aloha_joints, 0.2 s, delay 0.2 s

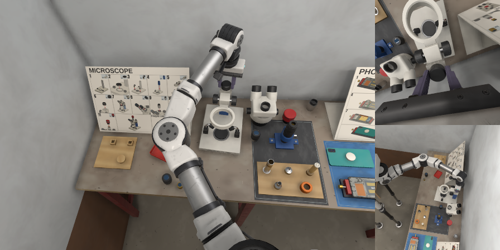R joints -23 96 82 68 88 99 159, 861 -118 208, 2 0 -100, 42 91 0, 38. Torso joints 609. Base. Camera 268 73 924, 53 -2 -85, -17 -98 -8
[-0.406, 1.671, 1.432, 1.185, 1.538, 1.724, 2.782, 0.34, 0.609, 0.000, 0.000, 0.000]

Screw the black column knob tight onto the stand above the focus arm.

[-0.400, 1.672, 1.435, 1.176, 1.537, 1.731, 2.845, 0.48, 0.609, 0.000, 0.000, 0.000]
